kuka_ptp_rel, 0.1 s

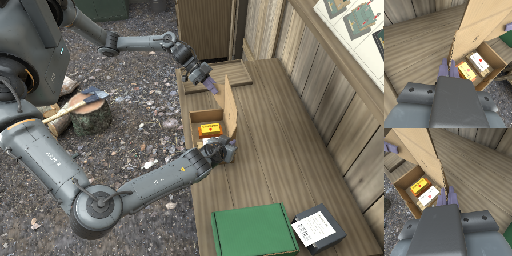R joints 54 48 -79 87 -20 2 60, 615 -148 170, 51 64 -57, 79 -62 2, 6. L joints 18 27 -19 91 -44 -24 34, 608 141 170, 61 -55 -57, -67 -74 -1, 6. Torso joints 578. Base. Camera 445 -751 989, 4 65 -76, 99 -11 -5

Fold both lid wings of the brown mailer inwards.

R: PTP_REL {A1 -2.64, A2 -0.56, A3 0.66, A4 3.59, A5 4.44, A6 -9.41, A7 1.75}
R: GRIP(0.0)
L: PTP_REL {A1 -2.82, A2 -1.69, A3 -1.24, A4 2.79, A5 8.70, A6 -4.29, A7 -2.10}
L: GRIP(0.5)
